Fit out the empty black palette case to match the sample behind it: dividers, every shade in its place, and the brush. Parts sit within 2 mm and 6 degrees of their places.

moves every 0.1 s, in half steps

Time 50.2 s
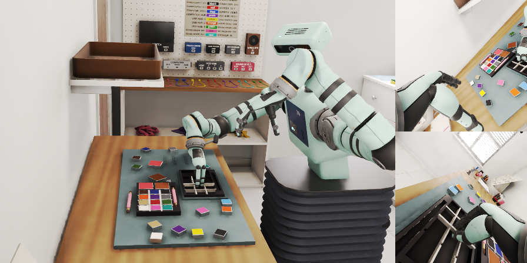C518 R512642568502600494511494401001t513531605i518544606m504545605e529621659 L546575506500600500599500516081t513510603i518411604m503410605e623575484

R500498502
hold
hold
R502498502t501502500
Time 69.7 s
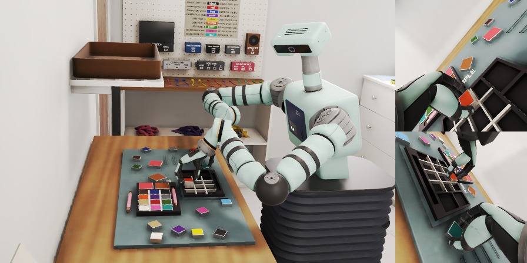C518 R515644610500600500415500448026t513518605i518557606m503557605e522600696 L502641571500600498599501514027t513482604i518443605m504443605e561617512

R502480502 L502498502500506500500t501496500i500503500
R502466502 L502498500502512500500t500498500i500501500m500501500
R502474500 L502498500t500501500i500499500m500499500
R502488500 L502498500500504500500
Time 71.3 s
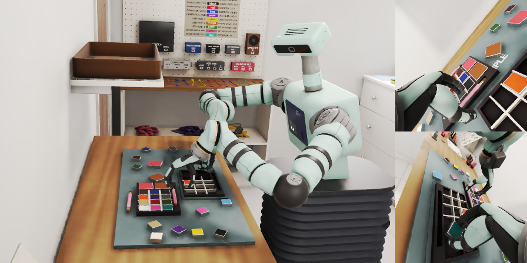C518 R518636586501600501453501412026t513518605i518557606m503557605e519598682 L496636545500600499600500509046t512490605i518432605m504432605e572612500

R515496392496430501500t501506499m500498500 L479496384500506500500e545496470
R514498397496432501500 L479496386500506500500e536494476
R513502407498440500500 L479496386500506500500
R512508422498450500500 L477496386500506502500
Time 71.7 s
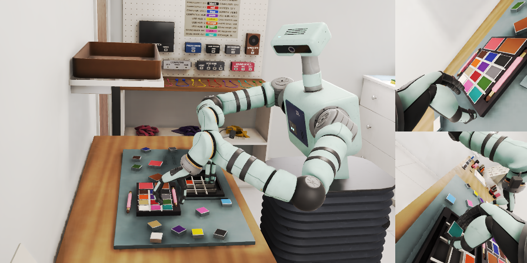C518 R520636564500600501499501400026t513518605i518557606m503557606e520600661 L491635519501600500600499504046t512490605i518432605m504432605e580610494

R510510443496462501500 L479496386498506502500
R506508464496474501500 L480496390498506500500
R505504485498488500500 L481504404498504500500
L485510421498504500500
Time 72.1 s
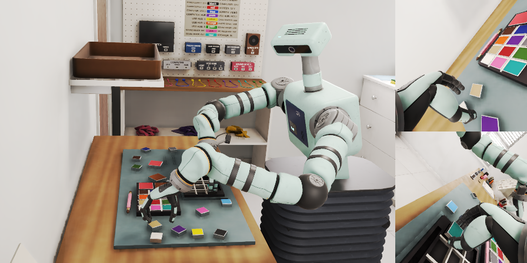C518 R521638556500600500515500401026t513518605i518557606m503557606e523602651 L486637495501600500600499500046t512490605i518432605m504432605e581608493

L490512445
L495508466498502500500
L499504486
L500498498
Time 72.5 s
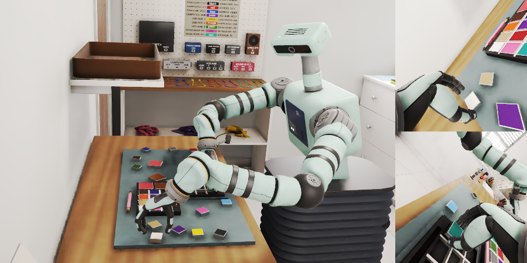C518 R521638556500600500515500401026t513518605i518557606m503557606e523602651 L484639488501600500600499498046t512490605i518432605m504432605e579608494

hold
hold
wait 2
L503496503
R501496504
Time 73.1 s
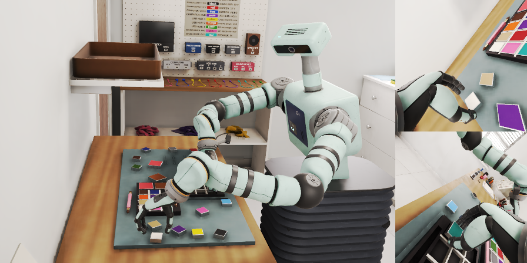C518 R521638556500600500515500401026t513518605i518557606m503557606e523602651 L484639488501600499600499498046t512490605i518432605m504432605e579608494

hold
hold
hold
R502502502503498497500 L503512503t500495500i500505500m500505500
R502506500507496494500 L501526506502500502500
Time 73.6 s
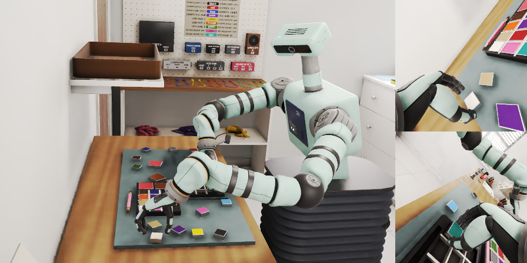C518 R521639557501600501516501401026t513518605i518557606m503557606e523602651 L484640488501600499600499498044t512489605i518433605m504433605e579609494

R502506498 L501520504t500495500i500505500
R502502500 L502508502t500496500i500505500m500504500
R503498503497500503500 Lt500496500i500506500m500504500
R503498503495500505500 Lt500496500i500506500m500504500
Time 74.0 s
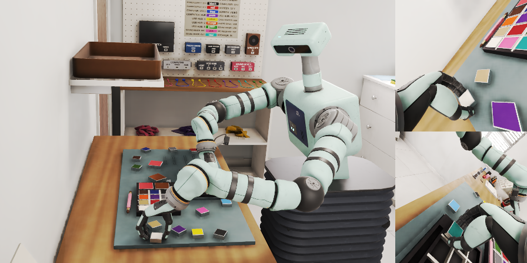C518 R521640556502600502517502401026t513518605i518557606m503557606e524603650 L484644489500600501600500498032t513483605i518440606m504439605e580610495

R503500503493500506500 Lt500495500i500506500m500504500
R503502503495500503500 Lt500500499i500501500m500504501
Lm500504501
Lt500496499i500504499m500500499
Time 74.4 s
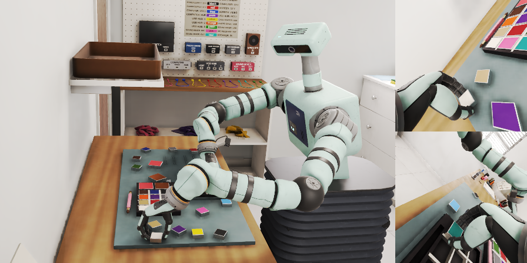C518 R521641556500600499517499401026t513518605i518557606m503557606e524604652 L484644489500600501600500498028t513483604i518442606m504443606e580610495

Lt501493499i500505499m500499499
hold
R503498503498498500500t500505499i500497499 L502494502
R503498503498492500500t500502500i500499500m500499500 L502478502t500495500m500501500
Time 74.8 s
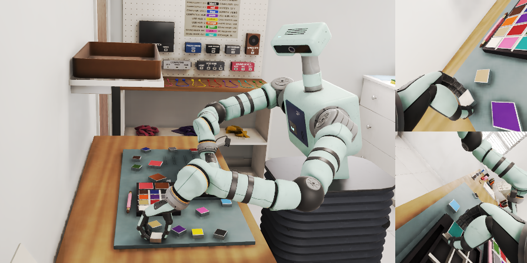C518 R521641556500600498517498402027t513518605i518557606m503557606e524604652 L484644489500600501600500498027t513482604i518443606m504441605e580610495

R500498502500488500500t500499500i500501500m500501500 L501464504
R502498502500492500500t500499500i500501500m500502500 L503474503
Rt500498500i500502500m500503500 L502488502
Rt500498500i500503500m500503500
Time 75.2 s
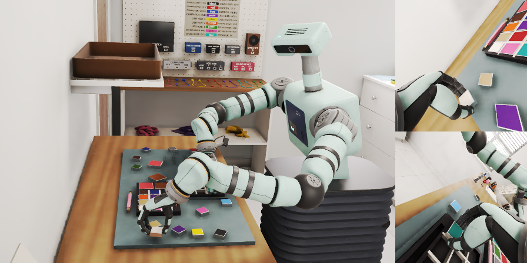C518 R521641556500600498523498403029t513516605i518557606m503558606e524605651 L484639489500600500600500498027t512482605i518443606m504441605e579608494

Rt500495500i500508500m500508500 L503492505
Rt500491500i500516500m500514500 L506482519498498500500
R503494503t500487500i500516500m500516500 L513472540
R503482503500506500500 L522478573500496500500
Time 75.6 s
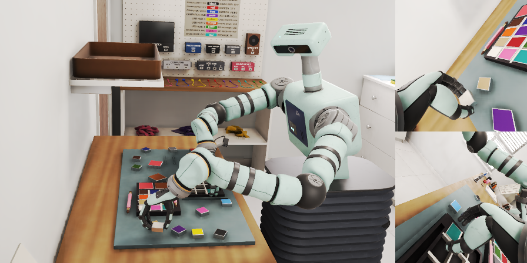C518 R521641556500600498523498403052t513507605i518572606m503572606e524605651 L485636493500600500600500499027t512482605i518443606m504441605e581607493

R499470504500514500500t499495500 L532490599502492500500
R484470512500518500500 L534496611502492500500
R465478520500524500500 L535496613500492500500e499514506
R438488534500538500500 L535498615500492500500
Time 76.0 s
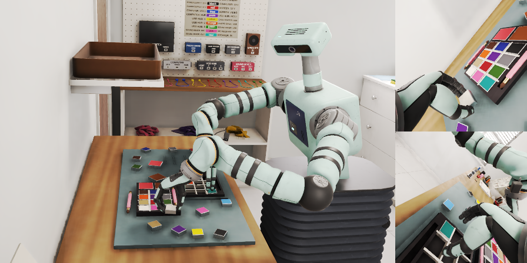C518 R517636558500600498509498400062t513502605i518576606m503577606e522601654 L493635515499600499600501506027t512482605i518443606m504441605e584609492

R416494547500550500500 L535498615502492498500
R407496551502554500500 L533496616502492498500t502495499i499504499
R405496551502556500500 L533496612502492500500
R407496551500556500500 L530502598502494500500
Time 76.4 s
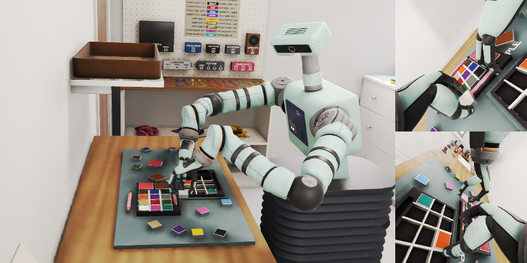C518 R497635569500600499469500405062t512502605i518576606m503577606e520598663 L500636540499600500599501512027t513482605i518443606m504442605e579610496

R409498551500556502500 L526506582502496500500
R420506544502548502500 L519508559500496498500
R434512537502540502500 L512508538
R451512527500530502500 L507504521
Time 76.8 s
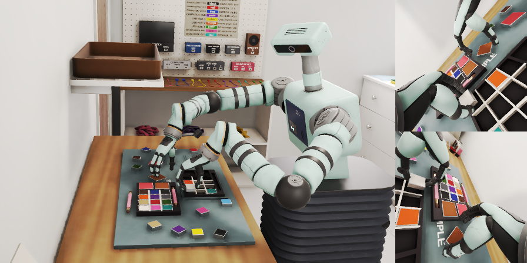C518 R479637578501600500437500423062t512502605i518576606m503577606e519597666 L504638553500600500599500515027t513482605i517443606m504442605e573613500

R469508517500518502500 L504498507502500500500
R488502509500508502500
R499498504
Lt499495499
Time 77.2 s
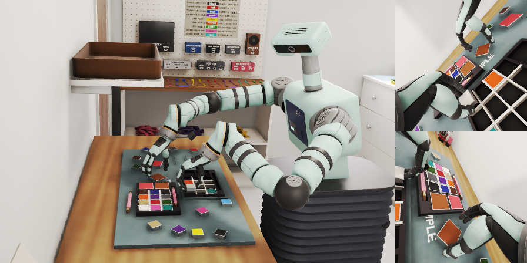C518 R475639580500600500430500428062t512502605i518576606m503577606e519597666 L504638554500600500599500515027t513482605i517443606m504442605e572613501

R503496503500500500500
hold
hold
R502512502t500502500i500496500m500495500 L500502502503498495500
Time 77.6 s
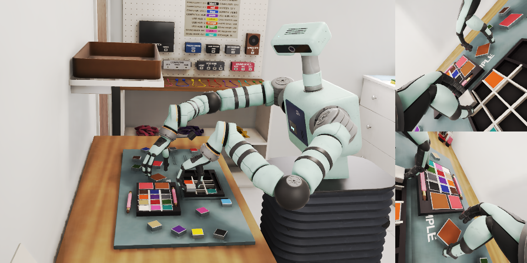C518 R475639581500600500430500428062t512502605i518576606m503577606e519597666 L504638554500600500599500515027t512482604i517443606m504442605e572613501

R502526502 L500508502506496490500
R502522502i500496500m500495500 L500506502507498492500
R502510502t500502500i500496500m500495500 L500502500502500498500
Ri500496500m500495500 L502500500497500503500
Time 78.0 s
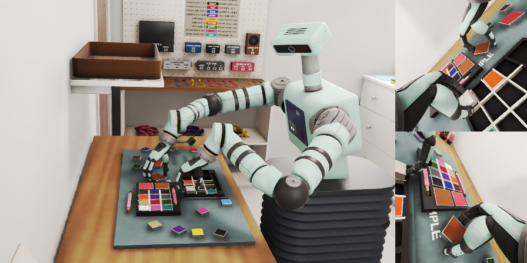C518 R475643580500600500430500428055t513504605i518572606m503571606e520600666 L504640554505600504598494517027t512482604i517443606m504442605e572613501

Ri500496500m500495500 L502498502493500506500
Rt500502500i500496500m500494500 L503498503493500506500
Ri500495500m500494500 L503500503495500503500
Rt500502500i500495500m500494500 L503500503497500503500
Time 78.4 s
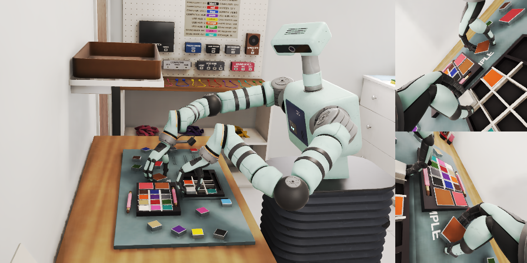C518 R475644580500600500430500428047t513506605i518566606m503564606e520600666 L504641554502600500599498517027t512482604i517443605m504442605e572614501

Rt500502500i500495500m500494500
Rt500498500i500494500m500499500
Ri500494499m500500499
R500494502t500501500i500499500m500498499 Lt501496500i500503500
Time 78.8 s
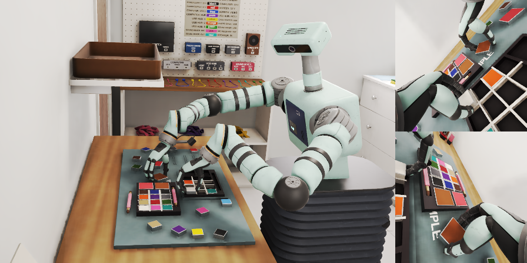C518 R475643580500600500430500428044t513504605i518561606m503561606e520600666 L504641554501600499599499517027t512482604i517443605m504442605e572614501

R502480502t500505499i500499499m500496499 L502498502500506500500t500499500i500501500
R502466502t501506500 L502498502500512500500t500501500i500499500m500499500
R502472502m500498500 L502498502500510500500t500501500i500498500m500498500
Rt500504500i500498500 Lt500502500i500498500m500497500
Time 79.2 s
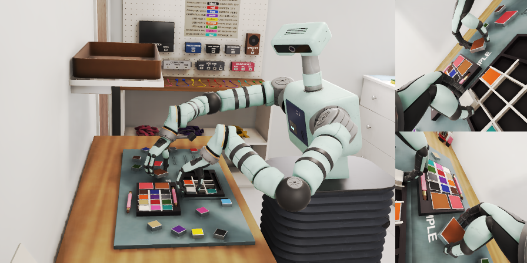C518 R475639580500600500430500428043t513505605i518561605m503560605e519597666 L504641554501600499599499512029t512483605i517442606m504441605e573614501

Lt500502500i500497500m500497500
Rm500497499 Lt500505500i500492500m500494500
Lt500506500i500487500m500492500
L500494502500498500500t501505500m500494500
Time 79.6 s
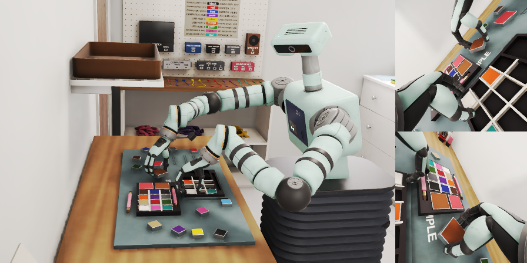C518 R475639580500600500430500428043t513505604i518561605m503560605e519597666 L504641554501600499599499511041t512488605i517435606m504434605e573614501

L502482502500492500500i500496500
R505494505500502500500 L502472500500488500500
R518484508500508500500 L495472485500488500500i500501500
R536474515500516500500 L484476465500486500500i500501500
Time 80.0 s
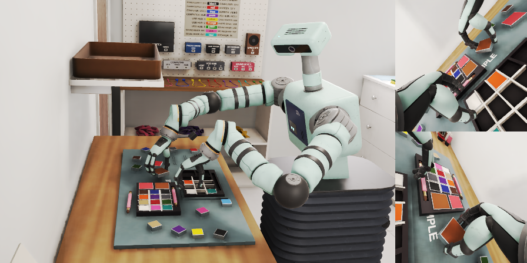C518 R476638581500600500428500430043t513505604i518561605m503560605e519597667 L503637552501600499598499518047t513490605i517430605m504431605e572611500

R569478524500532500500 L471484433500482500500e508494492
R595488533500544500500 L462494408500476500500
R606496536500550500500 L459496396498472502500
R606498534502550498500 L456496393498472502500
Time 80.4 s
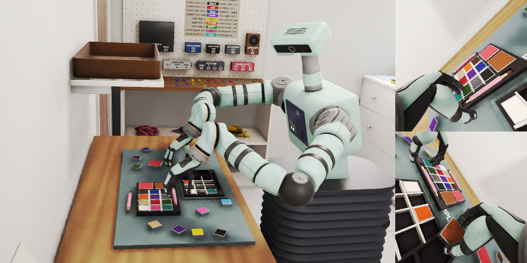C518 R495635587499600499411499455043t513505604i518561605m503560605e518594673 L495635534501600500594499535047t513490605i517431605m504431605e575609497

R593502531502544498500 L456498393498474502500
R577508526502536498500 L457498397498474502500
R558510520502526498500 L462506410498476502500
R538508514502518500500 L469512425498480502500
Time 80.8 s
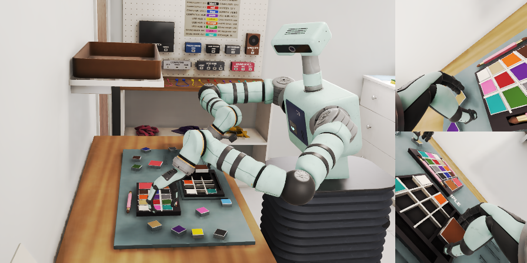C518 R511637592500600499402500480043t513505604i518561605m503560605e518590671 L485636512501600501585499552047t513491605i517431605m504431605e574607497

R520502508502510500500 L478510447498486502500
R509498504 L486508466498490500500
L495504485
hold
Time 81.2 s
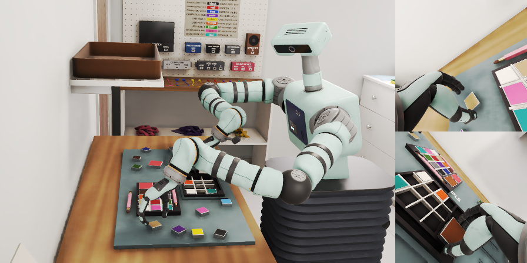C518 R514638593500600500401500485043t513505604i518561605m503560605e518589669 L482639503501600501581499559047t513491605i517431605m504431605e572608498

L502496502498500502500
hold
hold
R496504501499494494500 L501512504t500497500i500503500m500503500
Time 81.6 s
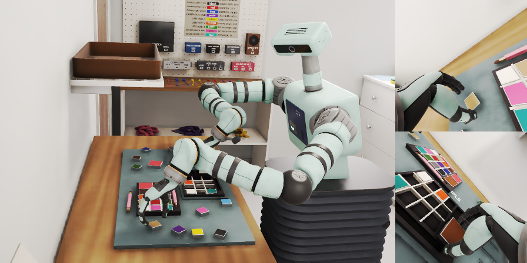C518 R514638593500600500401500485043t513505604i518561605m503560605e518589669 L482639503500600500581500559047t513491605i517431605m504431605e573608498

R490508500498490492500 L501524504t500495500i500505500m500505500
R492506500497494495500 L503520503500498500500m500505500
R498502502498498498500 L502508502t500495500i500505500m500505500
R501498504501498504500 Lt500496500i500505500m500505500
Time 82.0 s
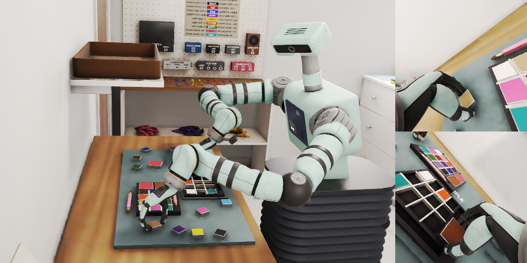C518 R512640593504600499402504480043t513505604i518561605m503560605e518592672 L482644503500600500580500559037t513486605i517436606m504437605e573610499

R502498502504500507500 Lt500496500i500506500m500505500
R502500502506500507500t499505500 Lt500495500i500506500m500505500
R504502501505500505500 Lt500495500i500506500m500505500
Lt500499500i500502500m500501500
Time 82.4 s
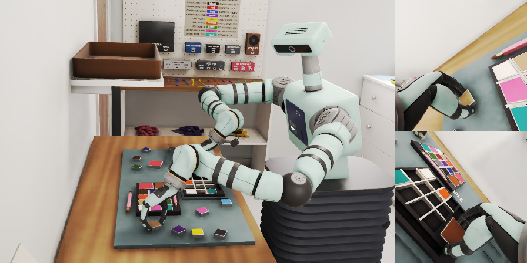C518 R512641593500600502402500480043t513505604i518561605m503560605e518591670 L482644503500600500580500559027t513482605i517442606m504442606e573610499

Lt500495499i500503499m500501499
hold
Lt500493499i500504499m500503499
Rt500503500 L502494502t500494499
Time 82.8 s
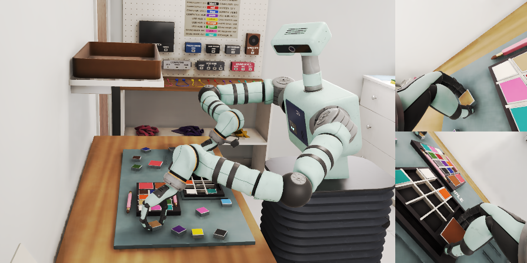C518 R512641593499600503402500480043t512505604i518561605m503560605e518591669 L482644503500600500580500559027t513482605i517443605m504442605e573610499

R502496502500494500500t500501500i500499500m500499500 L502478502
R502496502500490502500t500499500i500501500m500501500 L503462505
Rt500499500i500502500m500502500 L508460519498504500500
R502498502498498500500t500498500i500502500m500502500 L514464536500508500500
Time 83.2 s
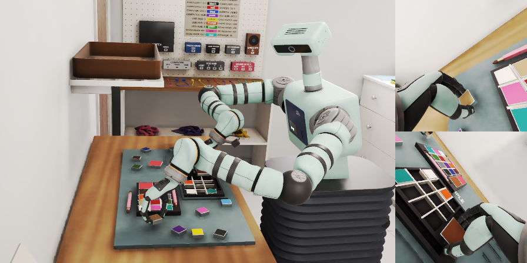C518 R512641593498600503403499476045t513504604i518562605m503561605e518592670 L482638504500600500581500558027t513482605i517443605m504442605e573608498

Rt500497500i500503500m500503500 L524478564500514500500
Rt500495500i500511500m500512500 L532490591500520500500
Rt500497500m500513500 L537496603500524500500
R500494502t500501500m500509500 L537496604500524498500
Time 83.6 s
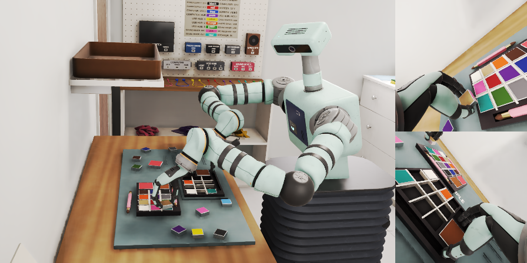C518 R512641593499600502403499475059t513500604i518571606m503571606e518592671 L489635522499600499589501546026t513482605i517443605m504442605e574609498

R500482502500506500500t500504500i500503500 L537496604502524498500
R501472506500510500500t500505500 L537498604502524500500
R494472520t500503500 L537498604502524500500
R484478538500500500500 L537498603502524498500
